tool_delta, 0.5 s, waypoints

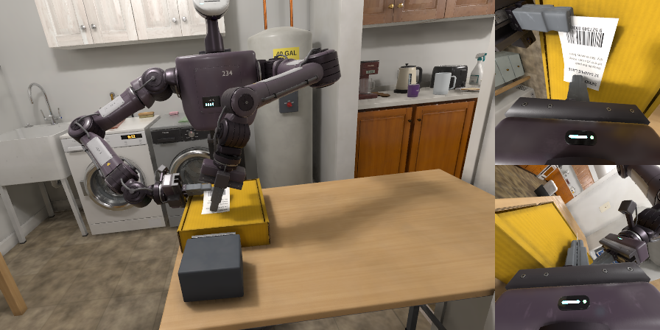R -149 345 749, 100 0 4, 1 -89 -45, 0. L -120 357 660, -35 94 -2, 94 35 5, 0. Base. Camera 436, -3 35 94, 100 8 0

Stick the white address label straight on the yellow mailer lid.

R500500500500500500500 L500500500500501500501 B500500500
